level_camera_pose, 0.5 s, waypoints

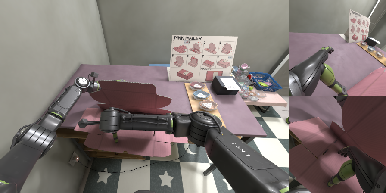R -129 548 323, 1 100 -8, -7 8 99, 96, tips 15 -10 124, 22 104 125, 4 106 124, -13 105 121, -28 103 103. L -120 505 529, 76 61 -24, -29 -1 -96, 96, tips 18 38 105, 21 -130 107, 4 -130 108, -13 -131 104, -31 -125 83. Base. Head 3 46. Camera 1369, 0 70 71, 100 0 0
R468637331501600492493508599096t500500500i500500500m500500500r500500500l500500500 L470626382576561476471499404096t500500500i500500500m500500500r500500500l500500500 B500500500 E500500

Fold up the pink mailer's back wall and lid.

R468638329501599488493512599086t501501500i499500501m499486504 L456623402581557516514508401096t497499501l500499500 E501500
